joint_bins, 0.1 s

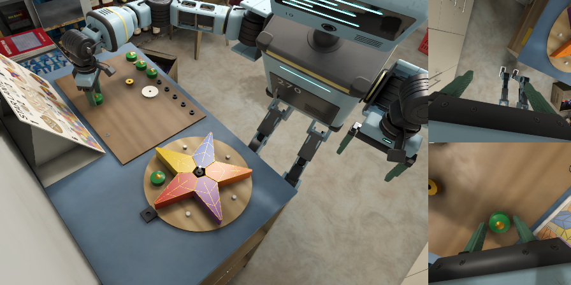R joints 126 68 -96 68 -88 89 54, 535 -580 32, 0 1 -100, 81 58 0, 58. L joints 157 57 -89 122 -58 104 -111, 377 251 238, 0 0 -100, 0 -100 0, 110. Torso joints 326. Base. Camera 934 151 784, -53 -30 -79, -59 80 9

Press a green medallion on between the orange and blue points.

128 128 128 128 128 127 128 135 128 128 128 128 128 128 128 255 128 128 128 128
